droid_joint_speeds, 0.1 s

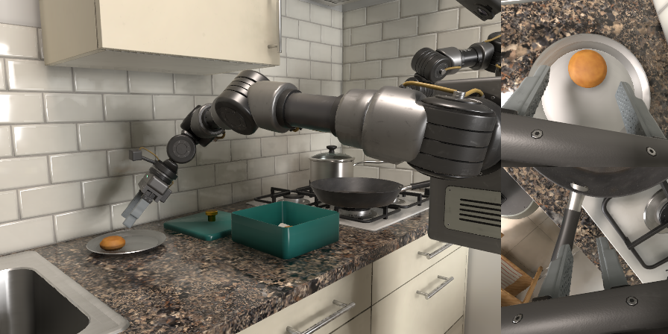R joints 141 48 -124 127 -76 30 -84, 410 -336 176, 0 0 -100, 92 -39 0, 28. L joints 103 11 -140 41 -73 4 9, 735 448 80, 24 60 -76, 93 -37 0, 75. Torso joints 710. Camera -179 844 324, 75 -65 -13, -66 -75 -2

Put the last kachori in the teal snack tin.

[-0.01, -0.03, 0.01, -0.01, 0.01, 0.01, 0.02, 0.74, -0.33, 0.18, 0.51, -0.52, 0.11, -0.41, -0.71, 0.32, 0.000]
